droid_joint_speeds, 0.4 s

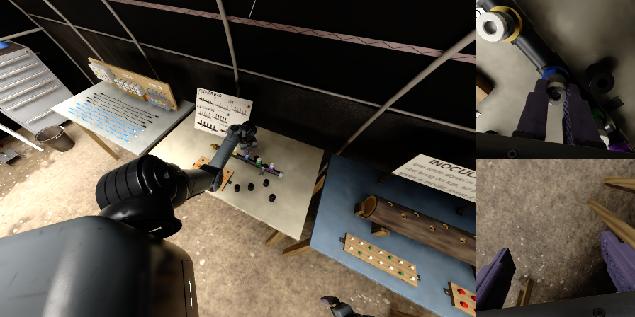R joints 7 -2 -10 92 -2 -99 12, 468 -163 925, 0 0 -100, 0 100 0, 94. L joints 19 21 50 63 -45 -92 -103, 406 628 923, 0 0 -100, 100 -8 0, 20. Torso joints 596. Base. Head 73 55. Camera 181 69 1719, 16 55 -82, 96 -29 0

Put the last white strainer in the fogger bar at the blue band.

[0.00, 0.00, 0.00, 0.00, 0.00, 0.00, 0.00, 0.00, 0.00, 0.00, -0.01, -0.01, 0.00, 0.01, 0.00, 0.62, 0.000, 0.000, 0.000, 0.000, 0.00, 0.00]
